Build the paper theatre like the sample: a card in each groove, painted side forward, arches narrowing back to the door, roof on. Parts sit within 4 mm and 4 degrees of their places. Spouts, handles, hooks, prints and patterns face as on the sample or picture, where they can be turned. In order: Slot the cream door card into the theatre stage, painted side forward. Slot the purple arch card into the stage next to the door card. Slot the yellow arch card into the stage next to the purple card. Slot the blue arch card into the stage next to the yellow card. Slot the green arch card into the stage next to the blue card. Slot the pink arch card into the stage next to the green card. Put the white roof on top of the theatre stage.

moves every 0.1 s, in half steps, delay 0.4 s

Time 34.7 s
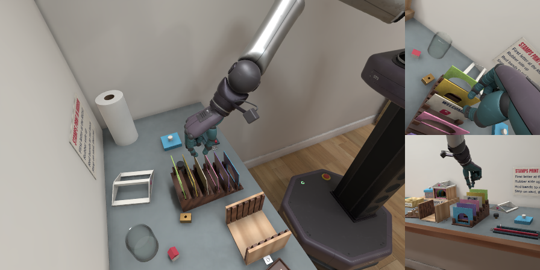C543 R490609354492600497406491468005t515532624i516561625m506544575r490540566l479539560e569517427

R500538498e490538499
R500534498t500505500i500496500
R500524500t500505500i500496500
R502518500t500505500i500496500
R502512500t500505500i501495500
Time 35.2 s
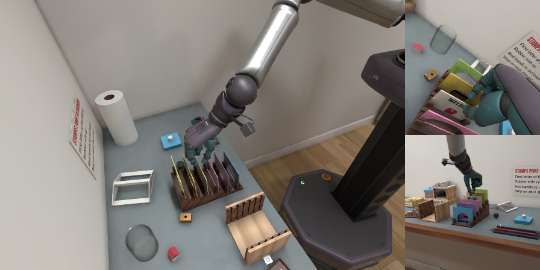C543 R489619353492600497406492468002t515535624i516559625m506544574r490540566l479539560e566523426

Rt500502500i500497500
Rt501505498i501494498m500500499r500500499l500500499
R502500502t502509496i502490496m500500497r500500497l501500497
R502490502t502512495i502489495
R504478500t501511496m500500497r500500497l501501497
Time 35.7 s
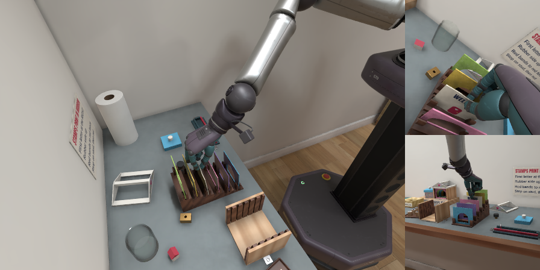C543 R488623353492600497406491468000t515541625i516555626m506544574r490540566l479539560e565528426

R504460500m500500497r500500497l501500497
R504444498m500500497r500500497l501500498
R509434489500502500500i502490496m500500497r500500497l500500498e510460499
R518434476e510462497
R532440453500504500500m500500497r500501497l500500498
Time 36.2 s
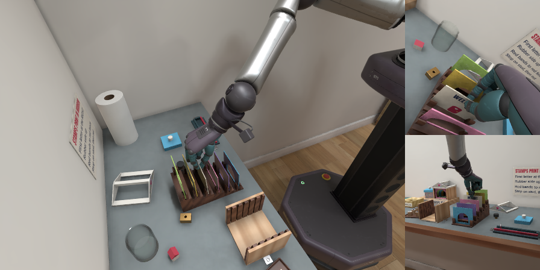C543 R489622353492600497406491468000t515542624i516554625m506544571r490540563l479540556e566527426

R544444432500506502500
R556454413500508502500m500500497r500501498l500501498
R563462402498510502500e487480447
R569474395498510502500m500501498r500501499e482490437
R571484393500510500500e480496430
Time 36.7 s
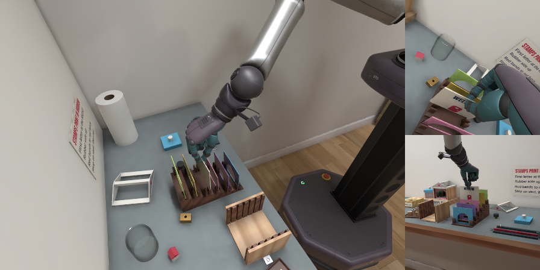C543 R492609348492600497405491469000t515542624i517554625m506544566r490540559l479539553e567519425

R569494395500508500500m500501499r499501499l500501499e477504424
R563502402500508502500e479510422
R557512415500508502500e481514427
R546518430t502510496r500502499e484518435
R532522451500504500500e488518453
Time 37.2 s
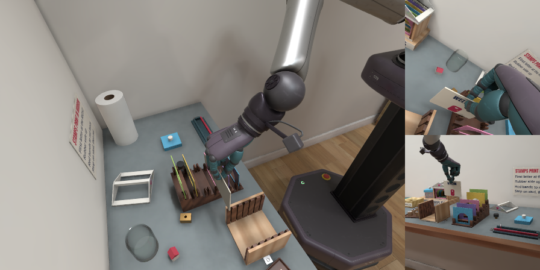C543 R505603327490600497403490476000t515542624i517554625m506545564r490541557l478541552e565514414

R522522472e491518469
R511516487e495514484
R506508497
hold
hold
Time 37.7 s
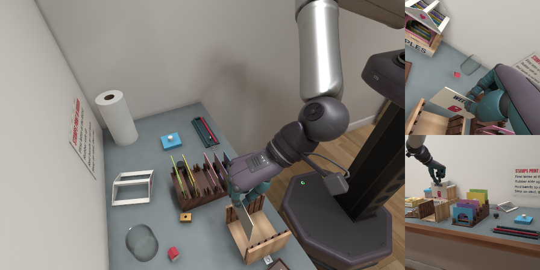C543 R514606312490599498403489480000t515542624i517554625m506545563r490543556l478541551e561517400

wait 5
R496504502500492500500
R492510501502486500500
R490516501502486500500
R494516501
R498518502
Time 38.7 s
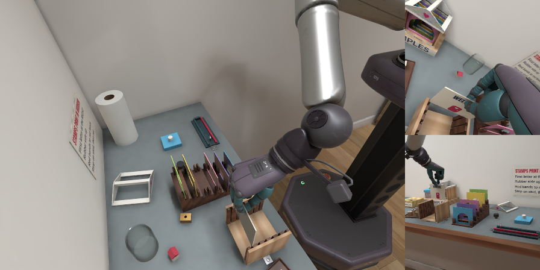C543 R515608311490599498403490480000t515542624i517554625m506545563r490543556l478541551e561518398

R502522502
R504530502
R504542500
R504558502e489542493
R504562500e489548491
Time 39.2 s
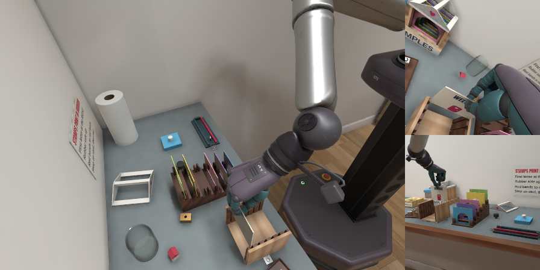C543 R514611311490599499404490474000t515542624i517554625m506545563r490543556l478541551e560520398

R504568502e489552491
R503576508
R505580512
R507570509t498509497i501491497r500499501
R507560513t497508498i501490497m500499502r500499502l501500502
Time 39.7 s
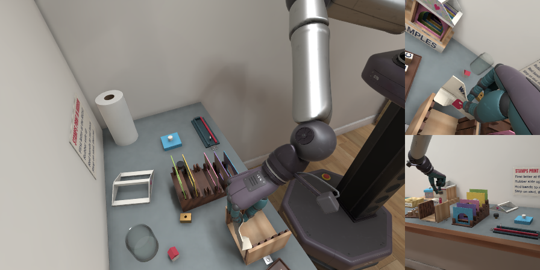C543 R514618309489599498404489473000t518539624i517555625m506545563r490543556l478541551e559525397

R507560515t497507498i501492498
R510554519t499503499i501497499m500500501r500501500l500499500
R512548523t499500499i501501500m500501499r500501498l499500499
R512542523t497498499i500502499
Rt498496499i500501499m500500499
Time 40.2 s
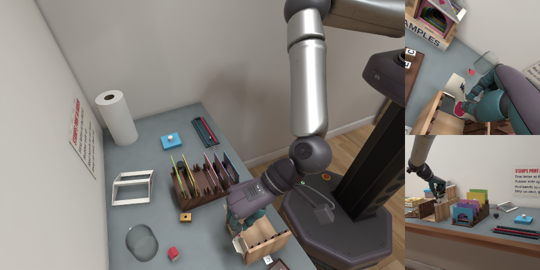C543 R513625308487599496405486473000t520538625i516558626m506545564r490542557l478541552e557531395

Rt499497500
Ri500492499
Ri500488498
Ri501485498
Ri501482497
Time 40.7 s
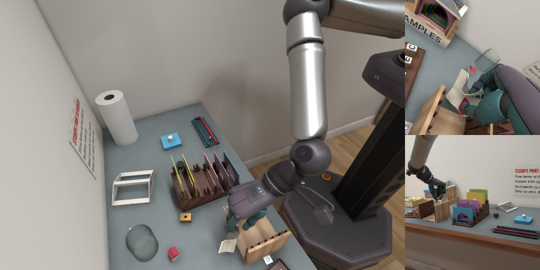C543 R514628309487599497405486473008t519535624i516571627m506545564r490543556l477541551e557533395

Ri502480497
Ri502478496
Ri502477496
Ri502476495
Ri502475494
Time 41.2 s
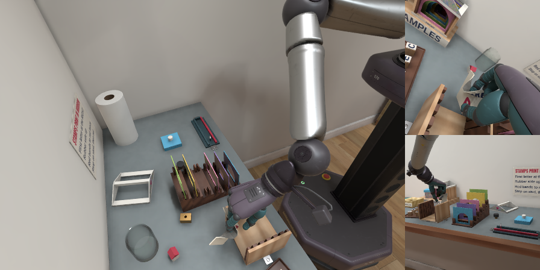C543 R514628310487599497405486473010t519534625i515574627m506545564r490543556l477541551e557533395

Rt496500500i502474493m500499502r500499502l501499502
Rt496504500i501486497m500498511r500497510l502498508
Ri501489498r500497510
Rt499504500i501490498
Rt500504500i501490498l500500502
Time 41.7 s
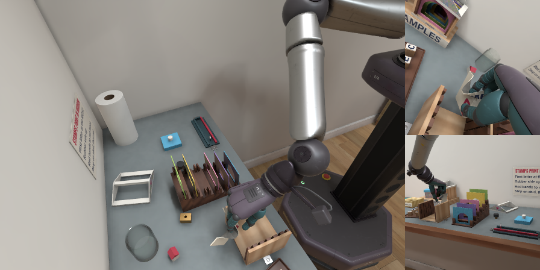C543 R513628309486599497405486472009t519534625i515571627m506545564r490543556l477541551e557533395

Rt500504500
Rt500505500i501490498
Rt500502499i501486498m500501499
Rt501505497i502482496m500500497r500500498l500500498
Rm500500497r500500497
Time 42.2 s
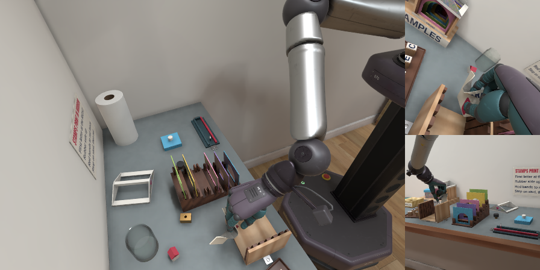C543 R514628310487599497405486472004t515539625i514573627m506543574r490540566l479539559e557533395

Rt500502499i502482497m500500497r500500497l501500497
Rm500500497r500500497
Rm500500497l501501498
R509524511m500500497r500501498l500501498
R507522511
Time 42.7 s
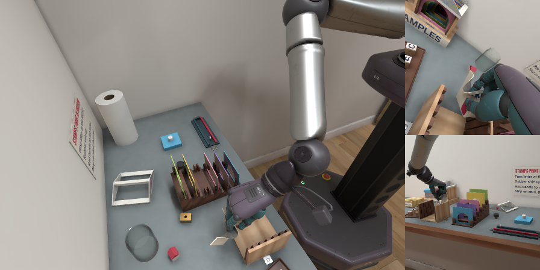C543 R514628309487599497405486472000t516545622i515572626m507543572r490540564l478539558e557533395

Rr500501498
Rl500500499
hold
hold
R507518511
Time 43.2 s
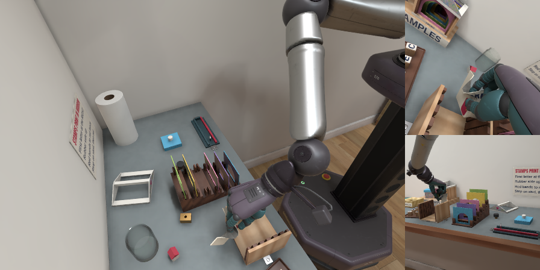C543 R514628309487599497405487472000t516545623i515572627m507544567r490541561l479540555e557533395

R505514512
R505510512
R503506512
R503500510
R503498510e500500504
R503494510t500502499e501498506
